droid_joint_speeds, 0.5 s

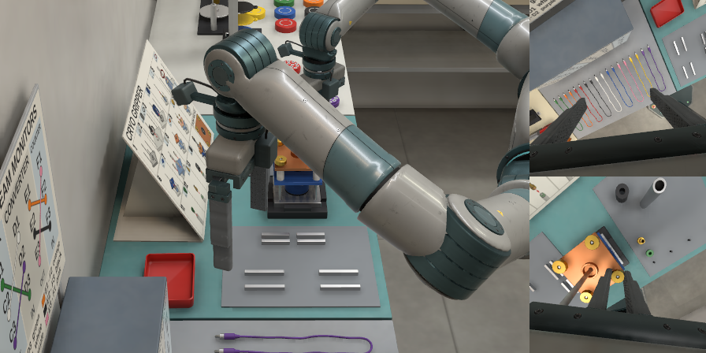R joints 107 33 -103 112 -78 82 99, 546 -130 923, 0 0 -100, -39 -92 0, 24. L joints 162 64 -134 87 -65 116 -163, 452 560 1212, 0 0 -100, 0 -100 0, 128. Torso joints 609. Base. Camera 105 1450 1979, 27 -77 -58, -94 -34 1

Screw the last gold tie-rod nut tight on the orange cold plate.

[0.00, 0.00, 0.00, 0.00, 0.00, 0.00, 0.01, 0.73, 0.00, 0.00, 0.00, 0.00, 0.00, 0.00, 0.00, 0.00, 0.000, 0.000, 0.000, 0.000]
